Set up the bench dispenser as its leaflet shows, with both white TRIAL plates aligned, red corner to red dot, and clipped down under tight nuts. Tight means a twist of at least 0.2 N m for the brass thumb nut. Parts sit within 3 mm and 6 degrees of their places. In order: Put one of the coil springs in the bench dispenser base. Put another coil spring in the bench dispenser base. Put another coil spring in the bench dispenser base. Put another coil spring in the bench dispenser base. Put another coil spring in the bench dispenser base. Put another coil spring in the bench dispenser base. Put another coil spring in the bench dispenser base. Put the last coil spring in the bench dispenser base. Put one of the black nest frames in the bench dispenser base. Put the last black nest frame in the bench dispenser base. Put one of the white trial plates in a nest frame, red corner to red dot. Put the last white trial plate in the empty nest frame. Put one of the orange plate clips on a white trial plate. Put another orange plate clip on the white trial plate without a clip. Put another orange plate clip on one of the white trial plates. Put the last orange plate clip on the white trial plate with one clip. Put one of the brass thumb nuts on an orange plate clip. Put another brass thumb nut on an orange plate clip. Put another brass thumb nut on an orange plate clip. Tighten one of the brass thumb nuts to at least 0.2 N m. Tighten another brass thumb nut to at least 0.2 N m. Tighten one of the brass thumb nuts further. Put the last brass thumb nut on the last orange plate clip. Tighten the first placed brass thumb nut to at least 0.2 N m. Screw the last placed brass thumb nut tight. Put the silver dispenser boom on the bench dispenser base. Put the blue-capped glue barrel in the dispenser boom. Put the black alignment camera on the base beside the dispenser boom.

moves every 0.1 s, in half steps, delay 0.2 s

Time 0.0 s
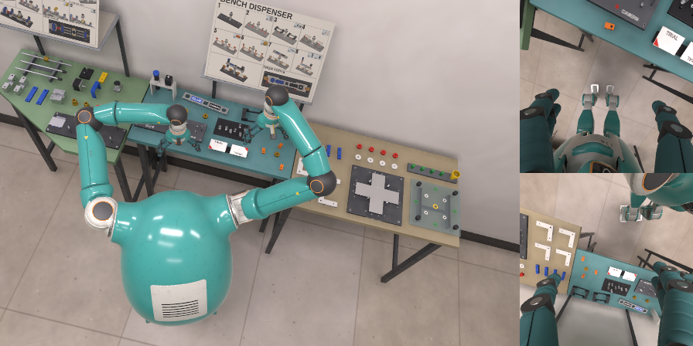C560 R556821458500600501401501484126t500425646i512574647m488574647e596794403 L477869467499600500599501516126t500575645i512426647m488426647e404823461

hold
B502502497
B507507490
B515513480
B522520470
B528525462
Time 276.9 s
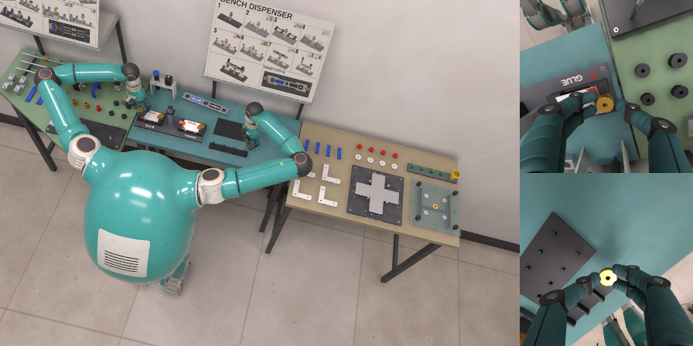C560 R545903505501600501558500419015t500484644i512516646m488516646e590838442 L426901534505600498415505552026t500522646i512479646m488479647e353838511

R375482520500506500500t500513495i500489496m500489497
R375484520500506500500m500490497e435510600
R375488520m500490496e422500597
R378496529501504501500t500512495i500490496
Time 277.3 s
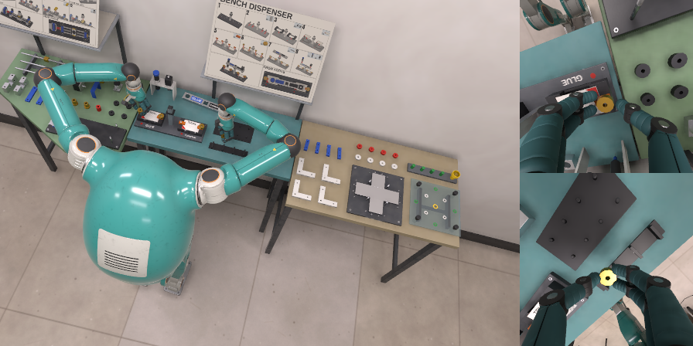C560 R517899509501600500554500416015t500484644i512516646m488516646e580842464 L426901534504600498415505552026t500522646i512479646m488479647e353837511

R382502540500504503500m500491496
R394506548i500491497m500491497 L500502500
R405506550500498500500
R423504542501496501500
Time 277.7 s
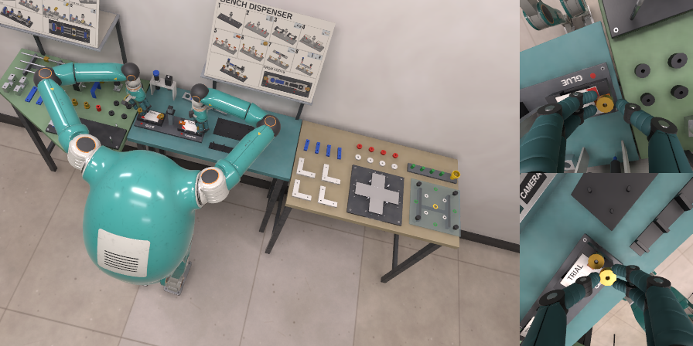C560 R491899517501600500552500414015t500483645i512516646m488516646e561843485 L426901534504600498415505552026t500522646i512479646m488479647e353837511

R444502530501494501500
R464500519
R478500510
R488500505501498501500
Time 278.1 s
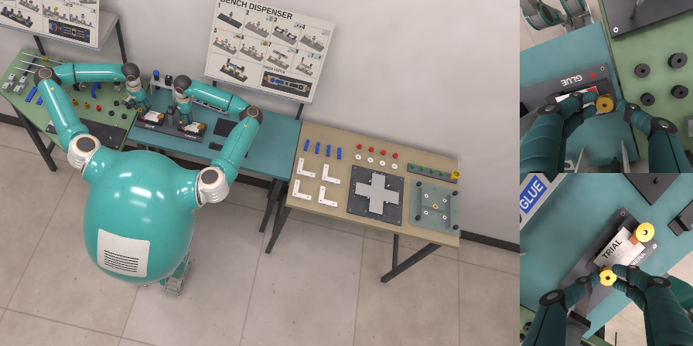C560 R475899525501600500554500416015t500484644i512516646m488516646e544845495 L426901534505600498415505552026t500522646i512479646m488479647e353837511

hold
R499498501t500511496
R499498501
R497500500
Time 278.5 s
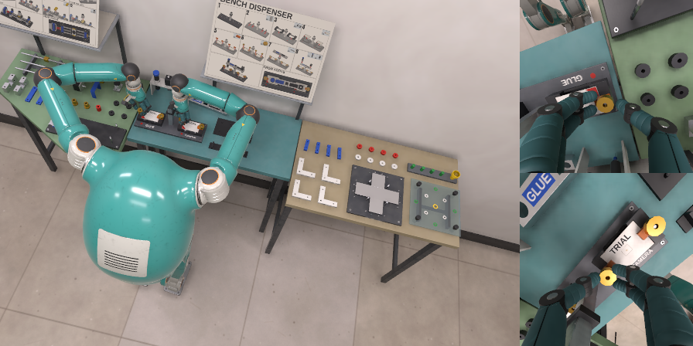C560 R473899527500600500555500416015t500483645i512516646m488516646e541845497 L426901534505600498415505552026t500522646i512479646m488479647e353837511

hold
R500500500
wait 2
R500506500 L500500500500502500500t500495500i500504501m500505500
R501512501
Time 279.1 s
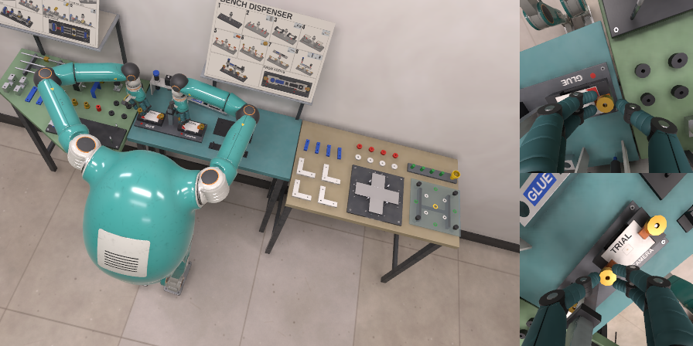C560 R473899527500600501555500416015t500483645i512516646m488516646e541845497 L426901534505600498415505552026t500522646i512479646m488479647e353837511

R500514500 Li500505500
R500514500t500510496m500492497 L500500500500498500500t500495498i500504498m500505498
Lt500491496i500505497m500507497
Rt500511496 Lt500493497i500503498m500505498
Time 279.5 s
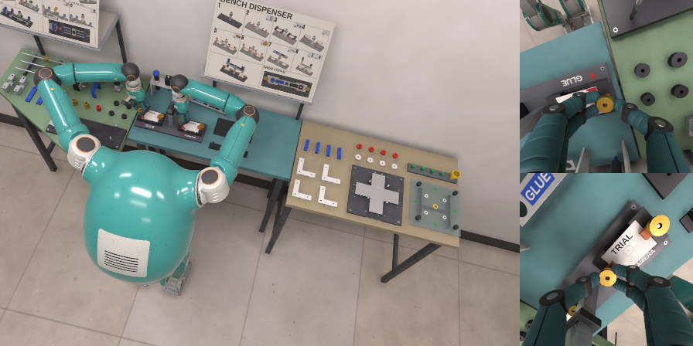C560 R473901527500600501555501416015t500483645i512516646m488515646e541846497 L426901534505600498415505552019t500519646i512483647m488482647e353837511

Rt500513495i500490497m500492498 Li500503499m500506498
Rt500514494i500490496m500491497 Lt500493498i500504499
R501510499501500499500 L501500501500506500500t500492498m500507498
R500506497505500497500 L501500501500544500500
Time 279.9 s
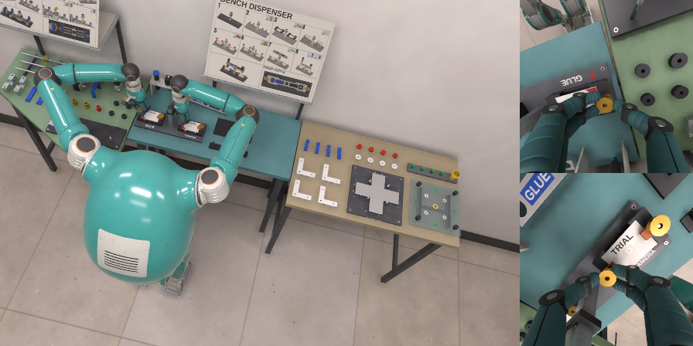C560 R473901527500600501555501416015t500483645i512515646m488515645e541846497 L426901534505600498415505552017t500517645i512484646m488483647e353837511

R500502497510500498500t500514494i500489496m500490497 L501500501500584500500
Rt500515494 L503500503500602500500t500493497m500506498
R499506499503500500500i500488496m500489497 L503500503501606501500t500494498i500503500m500505499
L504500501503606500500
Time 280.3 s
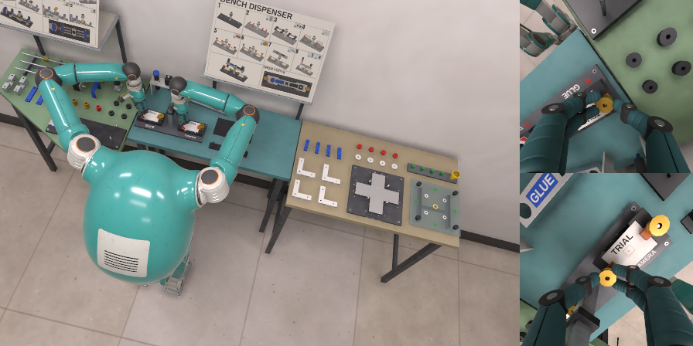C560 R473901527502600506555504417015t500483644i512515645m488515645e541845497 L426901535503600496444505582016t500517646i512484646m488483646e354838512

L504500501501606499500i500504499e510502506
R500506497 L503500500500606500500m500505498
L504500498501606501500
R501506499 L504500498501606501500t500495498i500502499m500504498
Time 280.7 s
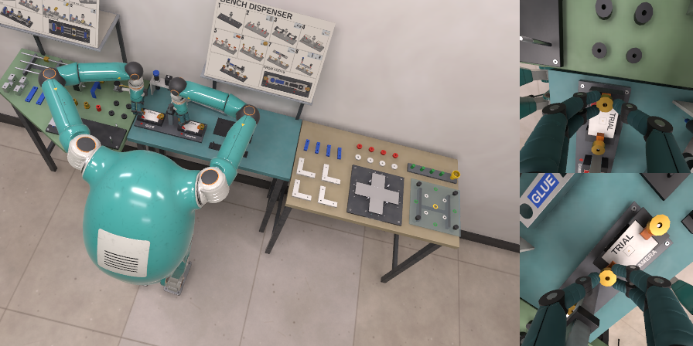C560 R473901526502600506555504417015t500483644i512515645m488515646e541845496 L427901535499600495521505598016t500517646i512484646m488483647e356840514

R504506498t500514494i500489496m500490496 L504500498500606500500m500503499e507496504
R503506500 L505500497500606500500t500496498
L504500496500606500500t500495498m500504499
R501506501 L501500496501606499500t500494498i500505499m500506499
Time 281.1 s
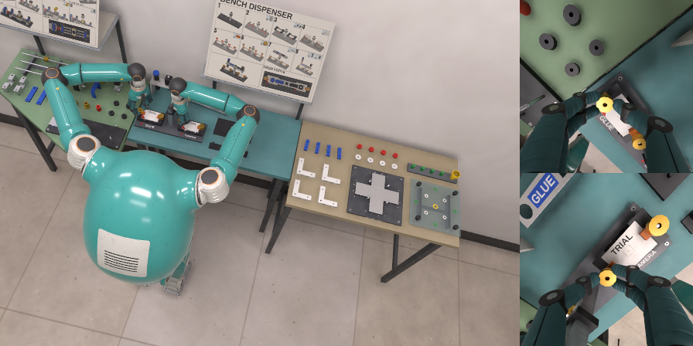C560 R473901526502600506555504417015t500483644i512515645m488515646e542845496 L427901535496600497585505553017t500517645i512483646m488483647e358840515

R500506503 L501500496503606500500t500493498i500507498m500507498
L501500496501604501500
R499506501 L500500497500606500500e496494496
L500500497500606500500t500495498i500505499m500506498
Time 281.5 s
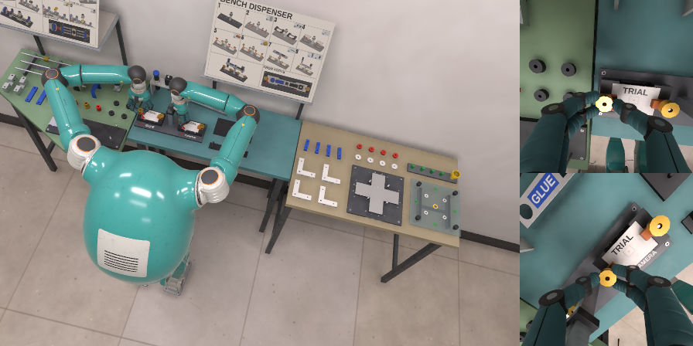C560 R473901527502600506555504417015t500483644i512515645m488515645e542845496 L427901534495600502597505475016t500516645i512483647m488483647e358841515

R499506499 L498500496500606500500t500496498i500504499m500505498
R500512497 L500500497500606500500
R501518499 L499500499501606499500t500497499
Rt500515494i500488496 L499500499501606499500i500506498
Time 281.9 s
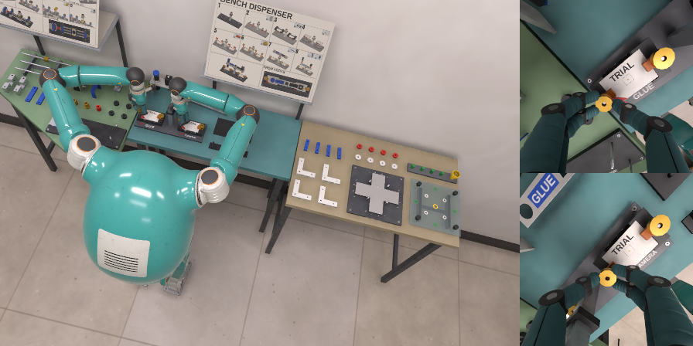C560 R473901527502600506555504417015t500483644i512515645m488515645e541845496 L427901534497600505549505413016t500516645i512482647m488483647e357841514

Rt500516493m500490497 L499498499501598501500t500496499m500507498e490498494
Rt500517493i500488496 L500500500500562500500t500495498
Rm500489497
Lm500506498
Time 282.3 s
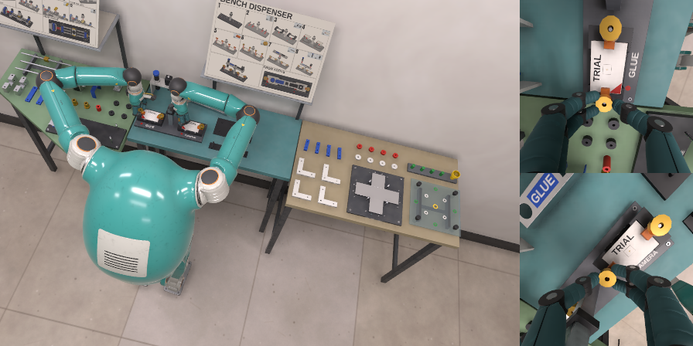C560 R473901527502600507555505417014t500483644i512515645m488515645e542846496 L427901533501600506478506403017t500516645i512483647m488483647e354842512

hold
R501514499 L501498499500506500500
R501508499 L500498500500544500500
R501502499 L499500501500578500500t500497499i500504499m500505499
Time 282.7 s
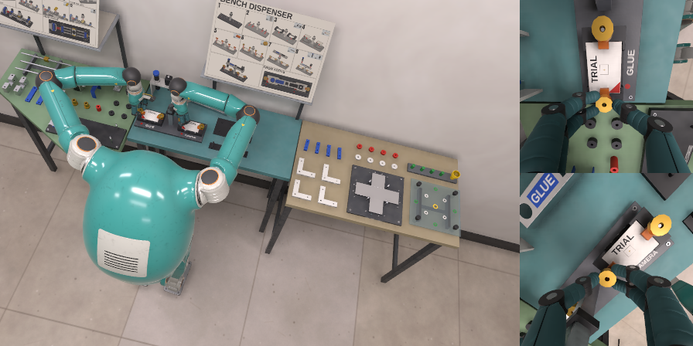C560 R473901527502600507555505417014t500483644i512515645m488515645e542846496 L427901533502600506473506404016t500516645i512483647m488483647e353842512

R499504499 L500500500500558500500t500499500i500501500m500502500
R497506500 L501498499500516500500t500501500i500499500m500499500
R499506499 L501498499500460500500t500502500i500498500m500497500
R498506496 L501500499500414500500t500503500i500496500m500496500e507492504
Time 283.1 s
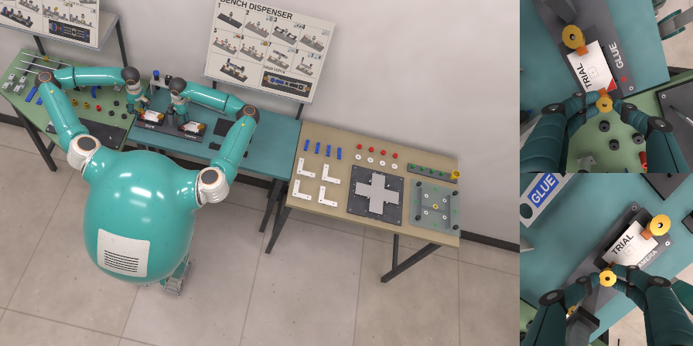C560 R473901527502600506555504417015t500484644i512515645m488515645e541845496 L427901534504600504439506421017t500517645i512483647m488483647e352842512

R500506494t500515494i500488496m500490497 L503500500500394500500
R502508494 L503500500499390499500i500498500
R504506498 L504500501499390499500t500502500
R504500501 L503500503499392501500e513496509
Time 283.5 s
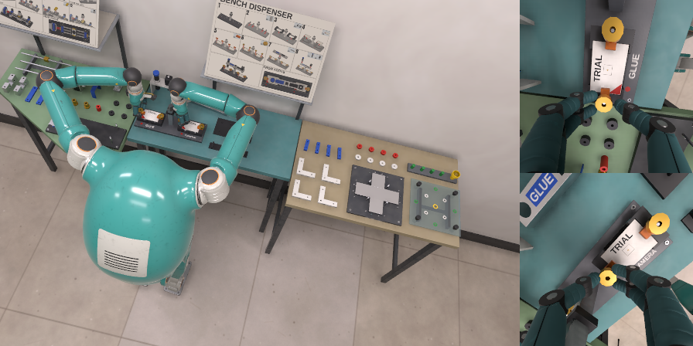C560 R473901526502600506555504417015t500484644i512516646m488516646e541845496 L427901533500600506497506400024t500520645i512479647m488479647e354841512

R506500502t500514494i500490496m500491497e500494500 L501500501499392501500m500500499
R504500504 L501500501499390499500
R503498505t500514494i500491497m500492497 L503500503500392500500
Rt500513495 L503502503500392500500
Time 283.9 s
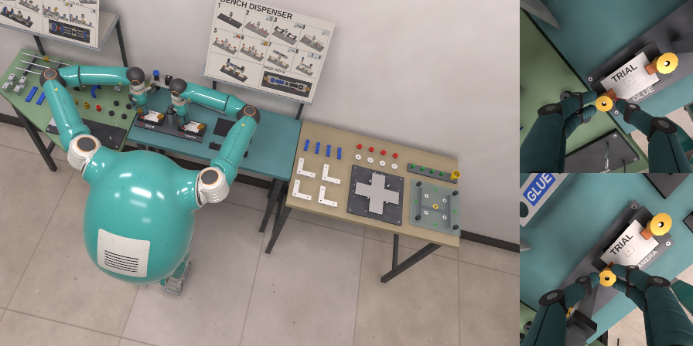C560 R473902526502600506555504417015t500483645i512515646m488515646e542846496 L427901534496600504572505430026t500522645i512479647m488479647e357841514

R500498506 L502500504500390500500e506492502
Ri500491497 L499500504499390499500
R499498504t500511495 L499500504499392499500
R497500503 L497502503499392499500
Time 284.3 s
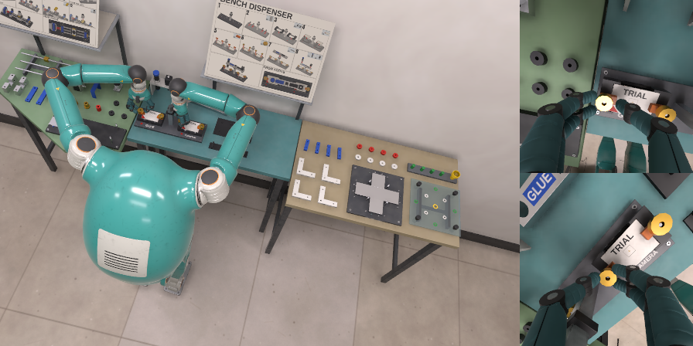C560 R473902526502600506555504417015t500484645i512516646m488516646e541845496 L428901534495600500600505506026t500522645i512479647m488479646e359841515

R500504500 L497502503499392501500
R503510500t500510496 L499502501499392501500e497490497
Rt500511496m500492498 L499500501499392499500
R501508501t500513495m500492498 L497498503500398500500
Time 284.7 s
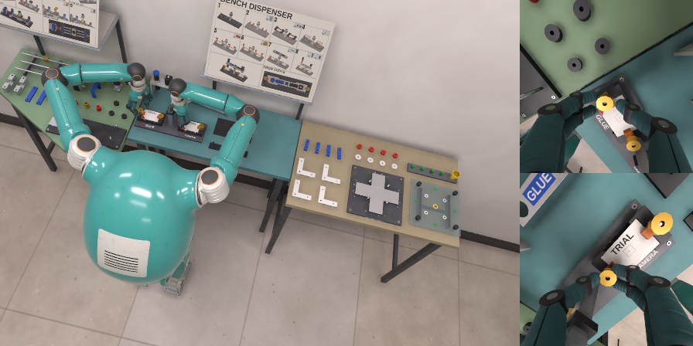C560 R473902526502600506555504417015t500483645i512516646m488516646e541845497 L427901535497600496563505577026t500522645i512479647m488479646e358841515

Rt500514494i500490496m500491497 L496500502500436500500
L500502500500478500500
hold
hold
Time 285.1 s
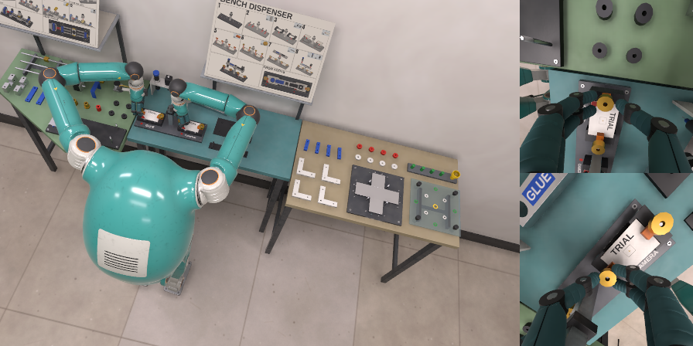C560 R473902526502600506555504417015t500483645i512515646m488515645e542846496 L427901535500600496509504599026t500522645i512479647m488479646e357839514

R503508505493546502500t500514494 L499500501499456499500
R505508507489592504500 L497500500499408499500
R506506505493610502500t500513495i500490497 L497500500500392500500
R506506502497612500500 L497500500500392500500t500496500i500505500m500504500e491488492
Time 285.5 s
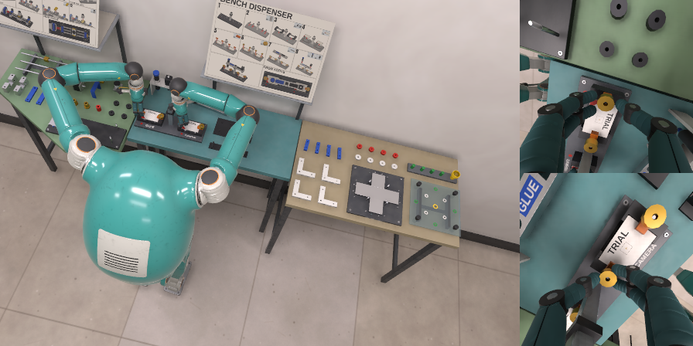C560 R473903526501600502534502406015t500484644i512516645m488516645e541846497 L427901535501600495485505599026t500522645i512479647m488479646e356839513

R506504502497612500500 L499500499499392499500t500495500
R506502502496604502500t500509497i500491498m500492498 L499500499499398499500m500504500
R504498501495568503500t500503499i500497499m500497499 L499502499497436500500t500498499i500502499m500501500
R503496503495520503500t500499500i500500499m500501500 L500500500500482500500t500494497i500505498m500504498
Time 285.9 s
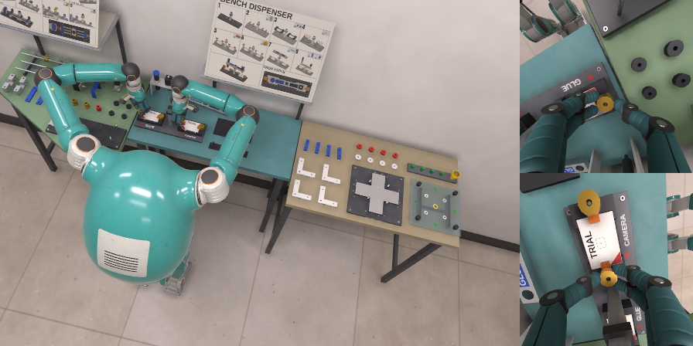C560 R473902527500600499454499411015t500484644i512516646m488517646e541846497 L426901534505600498418505557019t500519646i512483647m488482646e354838512

R502498504496458502500t500498500i500502500m500502500 L501500501500540500500t500489495i500508497m500508497
R500498503500410500500t500498500 L503500503500586500500t500489496m500509497
R499498501500390500500m500500499 L503500503501606501500t500488495i500509496m500509497e513502509
R497498500500386500500t500501501i500501500m500501500 L503498503501608501500t500488495
